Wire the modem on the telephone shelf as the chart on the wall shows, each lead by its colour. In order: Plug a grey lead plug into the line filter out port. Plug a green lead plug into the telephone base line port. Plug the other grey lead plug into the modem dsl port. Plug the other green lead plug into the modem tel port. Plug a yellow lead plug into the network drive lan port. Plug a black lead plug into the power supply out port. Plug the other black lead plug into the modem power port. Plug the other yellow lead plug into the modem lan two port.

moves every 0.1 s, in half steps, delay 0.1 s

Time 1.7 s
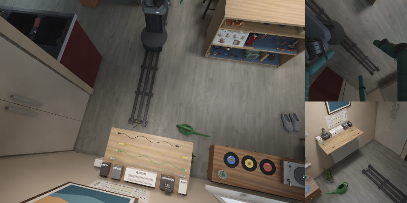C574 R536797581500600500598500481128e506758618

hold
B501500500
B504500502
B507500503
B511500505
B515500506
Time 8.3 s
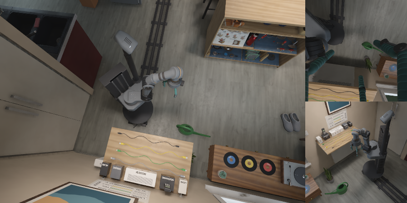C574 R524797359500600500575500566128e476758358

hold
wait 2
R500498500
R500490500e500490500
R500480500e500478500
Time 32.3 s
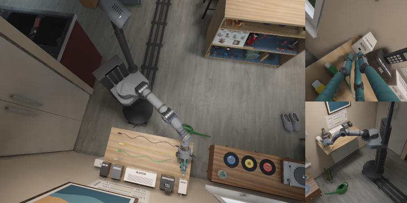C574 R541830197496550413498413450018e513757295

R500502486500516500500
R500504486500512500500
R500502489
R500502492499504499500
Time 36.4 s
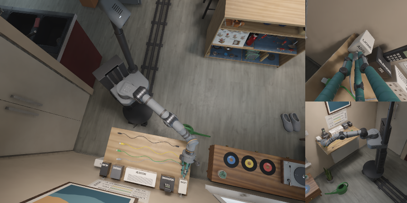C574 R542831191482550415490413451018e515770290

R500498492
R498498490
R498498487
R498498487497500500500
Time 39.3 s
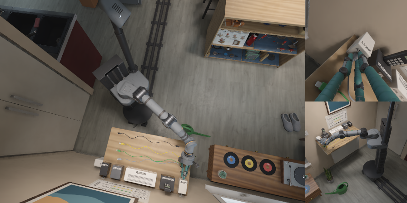C574 R541831188485553416491415448018e513769287

R495494479496510499500
hold
hold
R494494480
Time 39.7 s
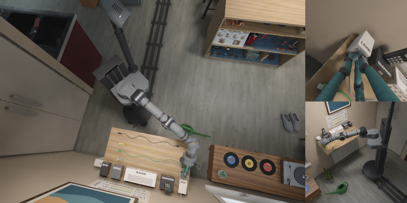C574 R542831188481554418488416447018e512778285

hold
hold
Re491522492
R500502497500500500500e501498499
R501498499497500500500e506478505
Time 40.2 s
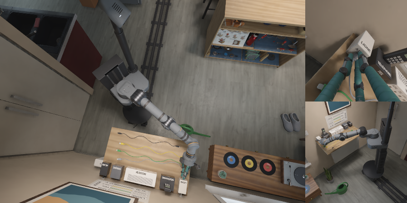C574 R542831188480554418488416447018e512780285

R500496500494500500500e507474507
R500494500e503480506
Re501492501
hold
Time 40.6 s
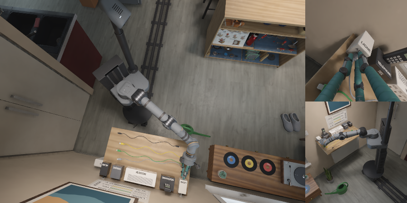C574 R542831188480553417489415448018e513775286

hold
hold
hold
R500494500497500500510
R500494497497500500508
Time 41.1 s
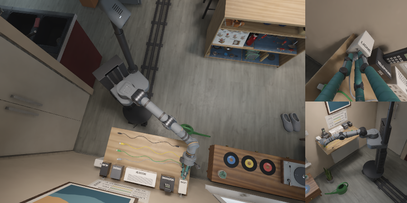C574 R542831188480553418488415448018e513775286

hold
hold
hold
hold
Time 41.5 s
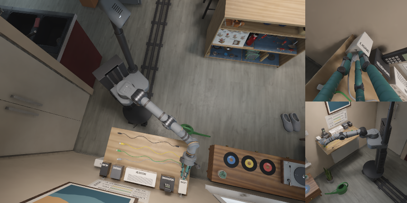C574 R542829188480552417488414449026e513776286

R500496503501500499504
R502486507501498499500
R502470516500494500500
R501462525500488500500
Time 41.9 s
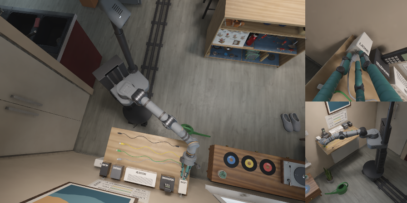C574 R542828188481552417488415449030e513771286

R502462530500480500500e492402531
R499468530500474500500
R497476530500470500500
R497484527503466500500
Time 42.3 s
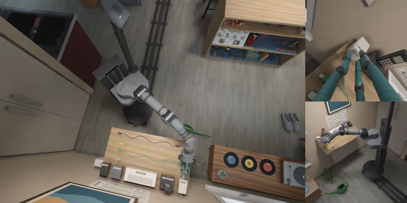C574 R542820194493551414495414449030e512751292

R496492521503464500500
R496494519500464500500
R496498519500464500500
R495498517500462500500
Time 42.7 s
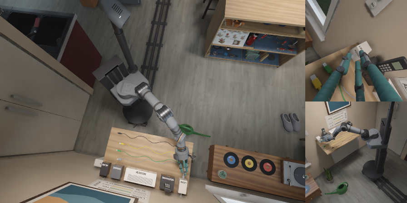C574 R542817198516551416508414449030e503740296

R492498514500462500500
R493500513501462499500
R495500511501462499500
R495502511501462499500
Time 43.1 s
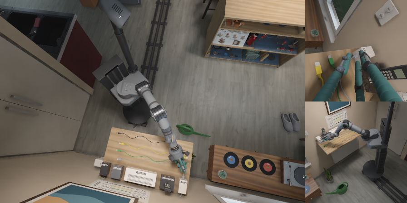C574 R540817202538551423520414453030e494735294

R496500510500462497500
R495500511500460497500
R493500510500460497500
R492502509499460499500
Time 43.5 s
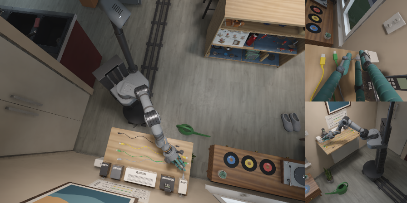C574 R539817205557551436531414460030e484732285

R492504509499460499500
R492504509500460497500
R490504507500460497500
R487506507500460497500
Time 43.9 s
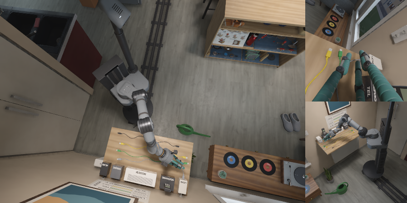C574 R536818207573551454540414469030e473732275

R490508507500462497500
R492510506499466499500
R496514507499468499500
R497516509500472497500
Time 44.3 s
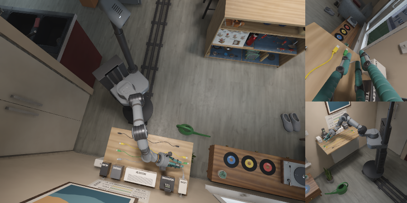C574 R534820209583550475546414481030e465737265

R502524507500478497500
R509530505499482499500
R517530505499488499500
R518526501
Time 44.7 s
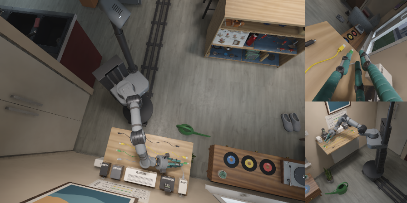C574 R534825211587549490548413489030e462745258

R516518501500498500500
R510512498
R504506498
hold
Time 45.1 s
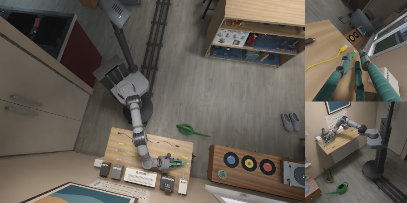C574 R538829211587549492548413491030e463750257

hold
hold
R504502498
R510502498497500500500
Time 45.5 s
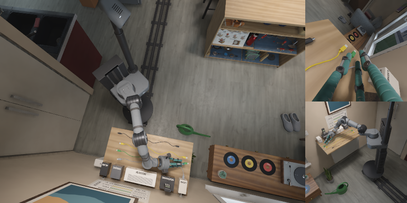C574 R538829211587549492548413491030e464750257

R518504498496500502500
R527508498496500502500
R530512498496500502500
R525514496
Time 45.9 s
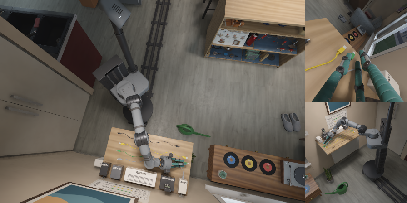C574 R542831211587549491549413493030e466752257

R514518497
R507518498
R503518500
R500514500
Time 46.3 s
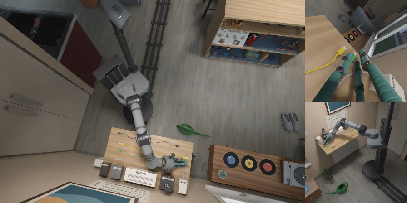C574 R545834210586550490549413493030e469755257

R500510500
R499508499499500501470
R499506499
R500508500500500500500
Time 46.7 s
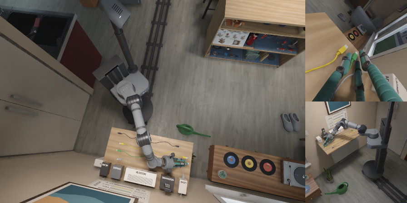C574 R545837210586550490550413494027e469757256

hold
hold
hold
hold
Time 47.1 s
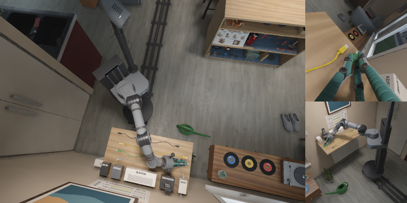C574 R545837210586549490549413494018e469758256

hold
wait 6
R500494500
R500482500500502500500
R499468501500510500500
